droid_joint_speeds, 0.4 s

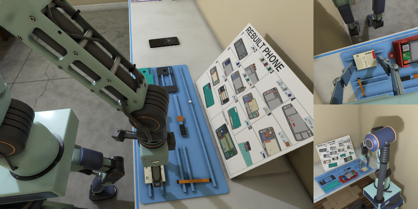R joints -4 12 -15 131 5 38 -15, 370 -60 37, 0 0 -100, 0 100 0, 87. Torso joints 307. Camera 369 -263 578, 4 63 -78, 99 -11 -3

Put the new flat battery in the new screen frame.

[0.01, 0.03, 0.01, 0.02, 0.02, -0.05, -0.02, 0.37, 0.000]
